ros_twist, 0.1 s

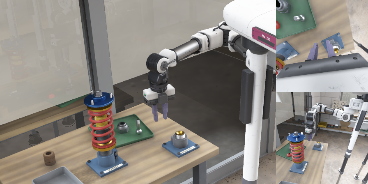R 508 310 113, 0 0 -100, 0 -100 0, 28. Base. Camera -935 875 991, 85 -28 -44, -35 -93 -7

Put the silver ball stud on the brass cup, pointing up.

twist: {linear: {x: 0.185, y: 0.133, z: 0.032}, angular: {x: 0.00, y: 0.00, z: 0.00}}
gripper: {position: 0.028}
cmd_vel: {linear: {x: 0.000, y: 0.000}, angular: {z: 0.00}}
